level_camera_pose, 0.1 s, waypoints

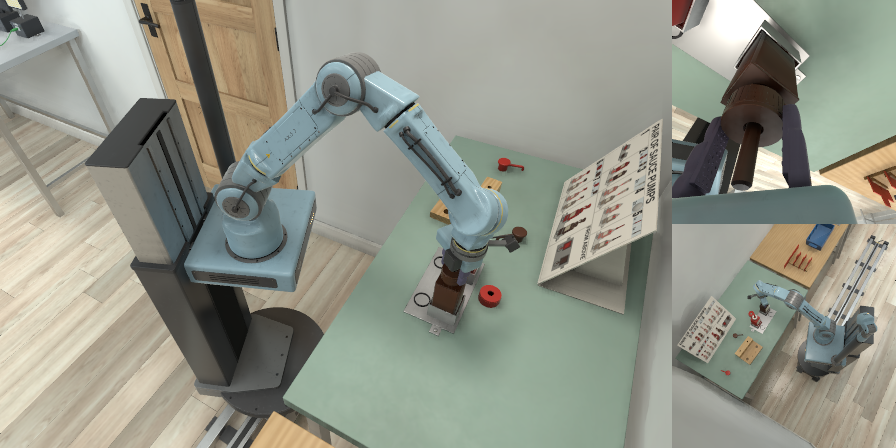R 227 768 579, -1 100 0, 41 1 -91, 48. Base. Camera 925, -3 72 70, 100 4 0
R557692395499600500541501409048 B500500500

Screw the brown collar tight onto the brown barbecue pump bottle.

R553694395500600500472500404039 B500500501
